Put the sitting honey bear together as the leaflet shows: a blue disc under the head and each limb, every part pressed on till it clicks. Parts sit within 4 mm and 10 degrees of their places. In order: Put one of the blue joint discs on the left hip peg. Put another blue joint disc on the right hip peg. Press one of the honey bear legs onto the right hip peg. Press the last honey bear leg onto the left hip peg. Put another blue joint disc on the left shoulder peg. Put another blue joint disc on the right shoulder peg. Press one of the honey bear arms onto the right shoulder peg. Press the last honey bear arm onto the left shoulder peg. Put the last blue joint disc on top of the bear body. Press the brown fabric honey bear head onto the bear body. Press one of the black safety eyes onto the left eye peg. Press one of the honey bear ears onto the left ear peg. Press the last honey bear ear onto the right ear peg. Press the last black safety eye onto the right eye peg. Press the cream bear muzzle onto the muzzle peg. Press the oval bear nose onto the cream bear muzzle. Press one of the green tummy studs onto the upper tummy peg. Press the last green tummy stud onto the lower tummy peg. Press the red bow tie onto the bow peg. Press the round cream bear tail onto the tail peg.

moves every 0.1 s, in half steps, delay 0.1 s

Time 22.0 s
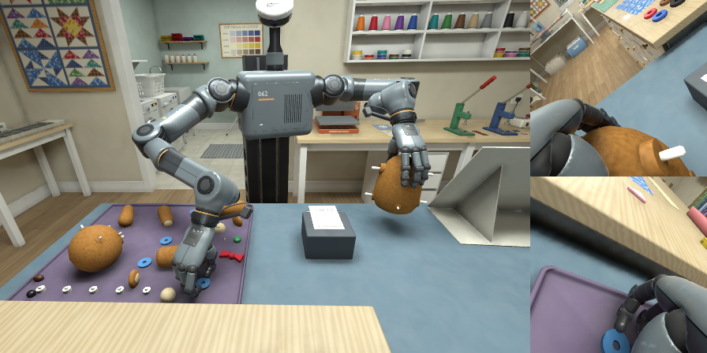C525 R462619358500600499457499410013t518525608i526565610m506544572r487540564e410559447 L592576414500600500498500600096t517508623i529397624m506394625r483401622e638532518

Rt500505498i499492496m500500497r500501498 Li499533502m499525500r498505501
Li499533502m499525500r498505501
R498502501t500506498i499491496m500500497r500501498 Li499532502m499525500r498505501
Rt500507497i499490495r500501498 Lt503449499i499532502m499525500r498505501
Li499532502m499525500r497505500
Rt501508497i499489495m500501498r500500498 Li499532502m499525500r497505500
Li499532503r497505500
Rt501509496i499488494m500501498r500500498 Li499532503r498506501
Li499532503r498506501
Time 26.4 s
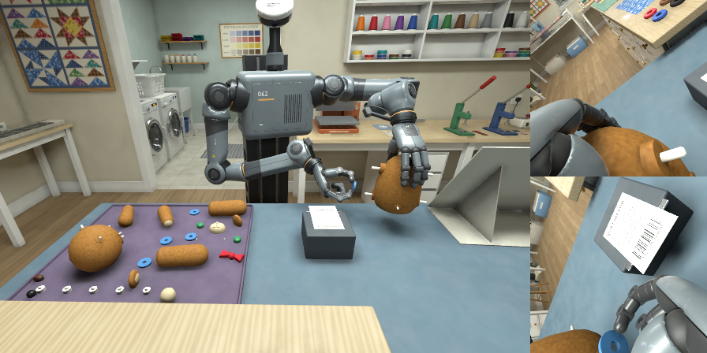C525 R566592424594502466474571434012t517526608i526565609m506545563r486543557e452604489 L592576414500600500498500600096t517509623i529398624m506395625r483402622e638532518

R513530497500500500500e515502521 Li500531502m499524500r496505501
R500510497 Li500531503m499524500r496505501
Li500531503m499524500r496505500
Li500531503m499524500r496505500
Li500531502m499524500r496505500
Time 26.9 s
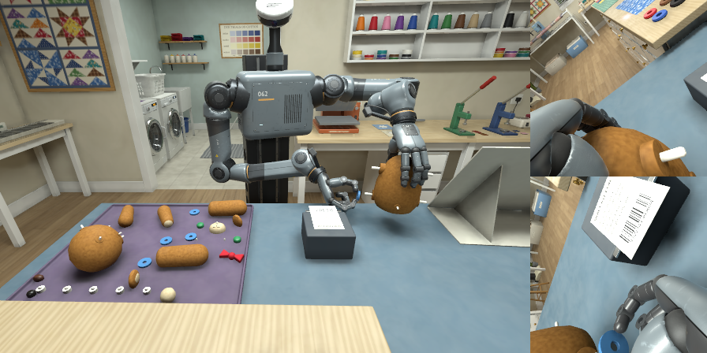C525 R570600423594501465475571434013t517526608i526565610m506545563r486543557e456605494 L592576414500600500498500600096t517509623i529398624m506395625r483402622e638532518

Li500531502m499524500r496506501
Li500531502m499524500r496506501
R500498500499500498500 Li501531502m499524500r496506501
Li501531502m499524500r496506501
R500496500500502497500 Li501531502m499524500r496506501
R501496502e508500512 Li501531503m499524500r496505501
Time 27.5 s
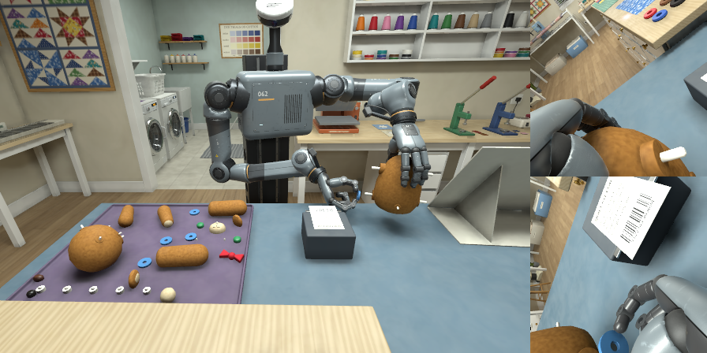C525 R570600423594500465475571434013t517526608i526565610m506545563r486543557e456605494 L592576414500600500498500600096t517509623i529398624m506395625r483402622e638532518

R501498502e506500510 Li501531503m499524500r496505501
R501498502499500498500e504500507 Li501531503m499524500r496505501
R500496500e504500505 Li501531502m499524500r496505501
R500496500 Li501531502m499524500r496505501
R501498502499502498500 Li501531502m499524500r496505500
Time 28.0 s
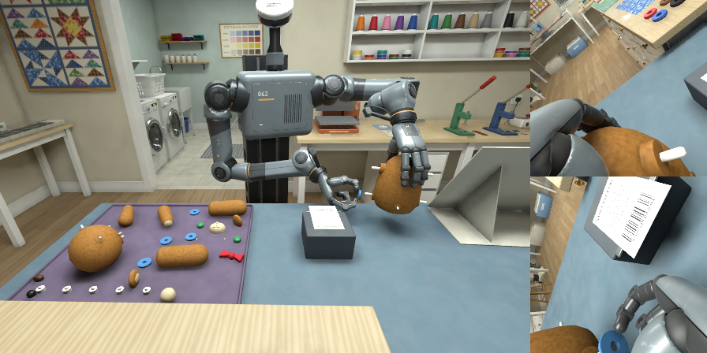C525 R571599423593499464476571434013t517526608i526565610m506545563r486543557e457605496 L592576414500600500498500600096t517509623i529398624m506395625r483402622e638532518

R501498502 Li501531502m499524500r496504500
Li501531503m499524500r496505500
R500496500500500497500e505500509 Li501531503m499524500r496506501
Re506500510 Li501531503m499524500r496506501
R501498502 Li501531502m499524500r496506501
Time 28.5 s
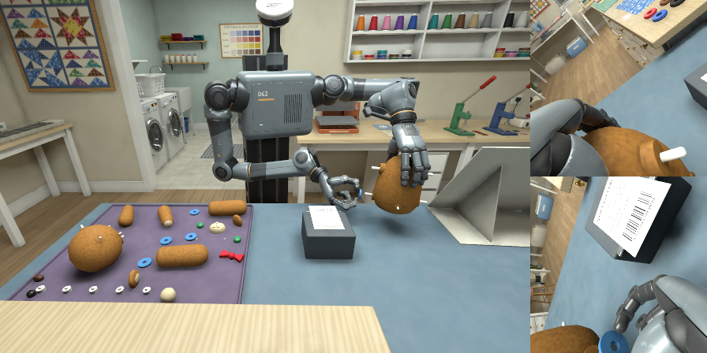C525 R571598423593497464476571434013t517526608i526565610m506545563r486543557e458605497 L592576414500600500498500600096t517509623i529398624m506395625r483402622e638532518

R501498502 Li501531502m499524500r496505501
R500496500499502498500 Li501531502m499524500r496505501
R500496500 Li501531502m499524500r496505501
Re505498509 Li501531503m499524500r496505501
R500498500499500498500 Li501531503m499524500r496505501
